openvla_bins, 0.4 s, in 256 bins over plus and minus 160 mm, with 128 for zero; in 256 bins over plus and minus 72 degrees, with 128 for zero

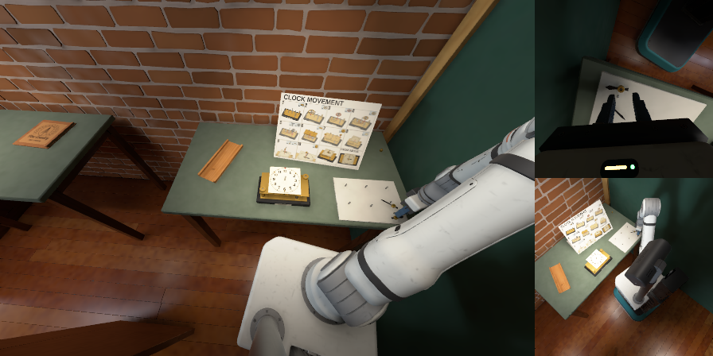R 519 132 682, -3 56 83, -94 26 -21, 30. Base. Camera 708, 0 -55 -83

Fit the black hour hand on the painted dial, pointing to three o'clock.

130 134 136 128 128 126 70 128 128 128
